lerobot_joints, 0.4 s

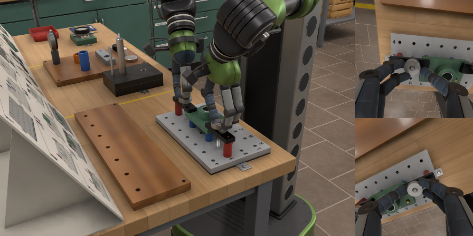R joints -41 -1 95 8 -54 167, 410 78 84, 0 0 -100, -63 -78 0, 26, tips 0 -23 144, 12 17 146, -12 23 147. L joints 8 2 91 37 -110 71, 445 210 82, -1 0 -100, -32 -95 0, 22, tips 0 20 144, 12 -26 148, -12 -13 145. Torso joints 816. Base. Camera 1001 628 468, -63 -61 -48, -68 73 -3
{"right_j1.pos": -40.6, "right_j2.pos": -1.2, "right_j3.pos": 95.0, "right_j4.pos": 8.3, "right_j5.pos": -54.3, "right_j6.pos": 166.9, "right_grip.pos": 21, "right_thumb_x.pos": 0.0, "right_thumb_y.pos": -23.1, "right_thumb_z.pos": 144.5, "right_index_x.pos": 11.5, "right_index_y.pos": 16.6, "right_index_z.pos": 146.5, "right_middle_x.pos": -11.5, "right_middle_y.pos": 23.4, "right_middle_z.pos": 147.2, "left_j1.pos": 8.2, "left_j2.pos": 1.7, "left_j3.pos": 91.4, "left_j4.pos": 37.5, "left_j5.pos": -109.8, "left_j6.pos": 71.2, "left_grip.pos": 18, "left_thumb_x.pos": 0.0, "left_thumb_y.pos": 20.0, "left_thumb_z.pos": 143.8, "left_index_x.pos": 11.5, "left_index_y.pos": -25.7, "left_index_z.pos": 147.7, "left_middle_x.pos": -11.5, "left_middle_y.pos": -13.1, "left_middle_z.pos": 144.5, "t1.pos": 815.9, "forward.pos": 0.0, "left.pos": 0.0, "turn_left.pos": 0.0}

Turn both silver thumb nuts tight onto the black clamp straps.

{"right_j1.pos": -40.8, "right_j2.pos": -1.2, "right_j3.pos": 95.1, "right_j4.pos": 8.1, "right_j5.pos": -54.4, "right_j6.pos": 167.3, "right_grip.pos": 32, "right_thumb_x.pos": 0.0, "right_thumb_y.pos": -28.4, "right_thumb_z.pos": 145.5, "right_index_x.pos": 11.5, "right_index_y.pos": 28.8, "right_index_z.pos": 146.6, "right_middle_x.pos": -11.5, "right_middle_y.pos": 27.9, "right_middle_z.pos": 146.5, "left_j1.pos": 8.0, "left_j2.pos": 2.0, "left_j3.pos": 91.5, "left_j4.pos": 37.4, "left_j5.pos": -109.6, "left_j6.pos": 71.2, "left_grip.pos": 33, "left_thumb_x.pos": 0.0, "left_thumb_y.pos": 27.9, "left_thumb_z.pos": 144.8, "left_index_x.pos": 11.5, "left_index_y.pos": -29.4, "left_index_z.pos": 146.7, "left_middle_x.pos": -11.5, "left_middle_y.pos": -29.8, "left_middle_z.pos": 146.6, "t1.pos": 815.9, "forward.pos": -0.1, "left.pos": 0.0, "turn_left.pos": 0.0}
